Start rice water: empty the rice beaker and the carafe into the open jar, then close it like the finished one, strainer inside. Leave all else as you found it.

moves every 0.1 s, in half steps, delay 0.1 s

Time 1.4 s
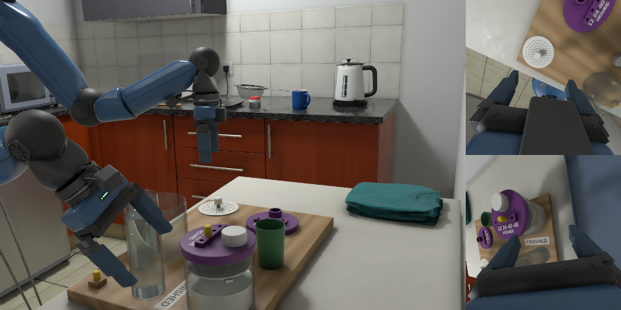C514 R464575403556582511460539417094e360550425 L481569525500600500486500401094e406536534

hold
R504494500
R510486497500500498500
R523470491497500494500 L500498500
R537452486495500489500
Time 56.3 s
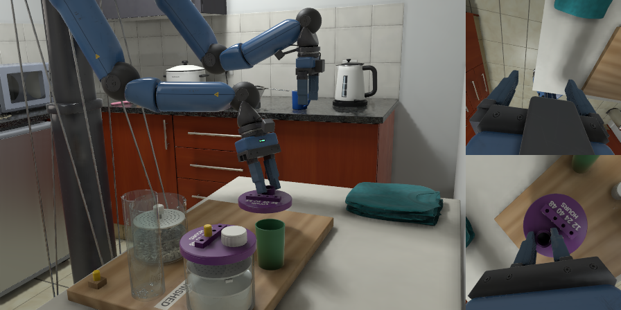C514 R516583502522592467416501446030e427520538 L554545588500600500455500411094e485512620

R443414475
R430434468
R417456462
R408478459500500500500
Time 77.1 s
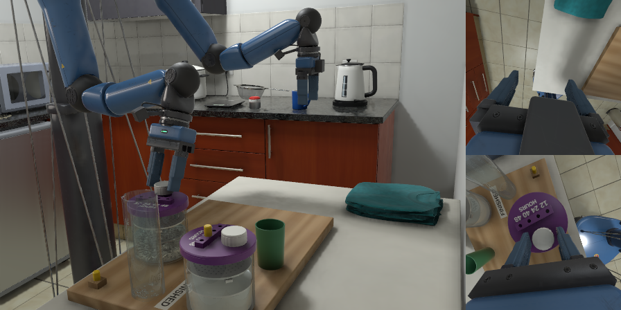C514 R459572475479594472420499560050e405527535 L554545588500600500455500411094e485512620

R500498502502490500500
R502498500506480499500
R502500500512462499500
R502500500518446500500
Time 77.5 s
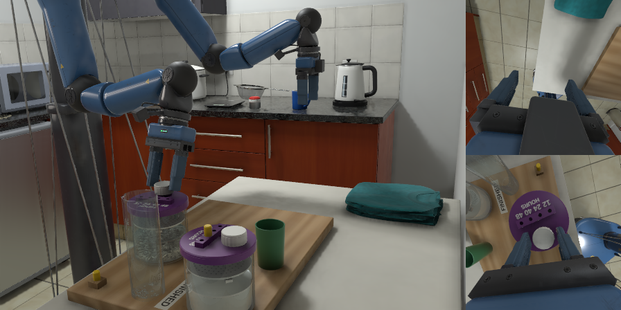C514 R459572475481594473415499553050e404527536 L554545588500600500455500411094e485512620

R502498498522436499500
R502498500522432499500
R500500502522430497500
R500498502522430497500
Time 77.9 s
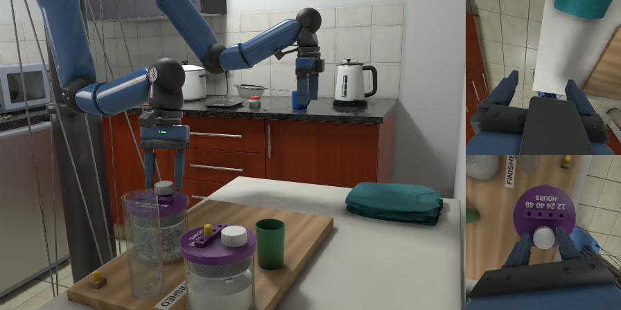C514 R459572475494598483400494503050e402527535 L554545588500600500455500411094e485512620

R500498500522434499500
R500498500518440500500
R500498502514454498500
R500498500508472499460
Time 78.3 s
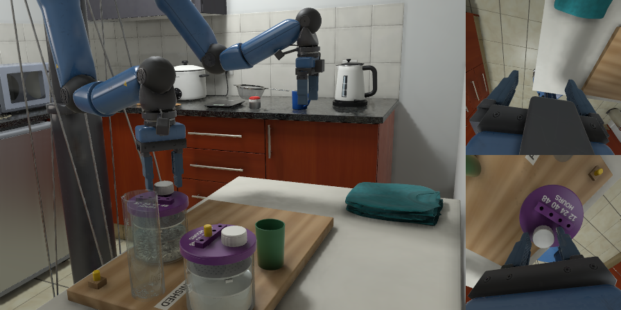C514 R459572475500600497410499456050e403527532 L554545588500600500455500411094e485512620

R498498500504488502460
R498500502502496500460
hold
R500500500500500500490
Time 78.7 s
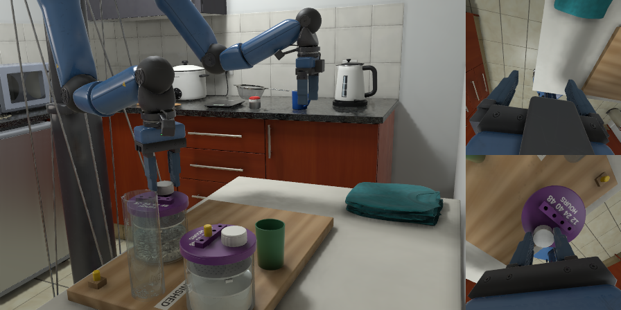C514 R459572475500600500414500448039e404526531 L554545588500600500455500411094e485512620

R500500500500500500490
R500500500500508500490
R498500500500550500500
R498500500500594500500
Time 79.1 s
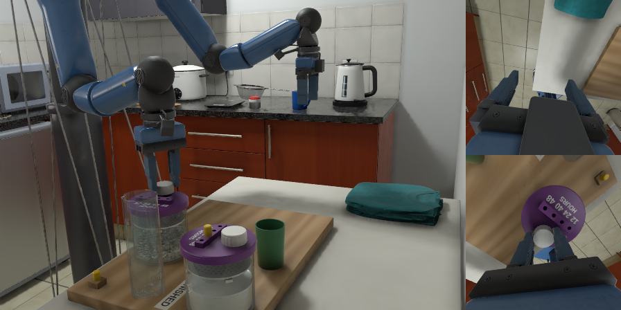C514 R459572475500600500411500454039e404526531 L554545588500600500455500411094e485512620

R500500500500614500500
R500500500500618500500
R500500500500618500500
R502500500500618500500
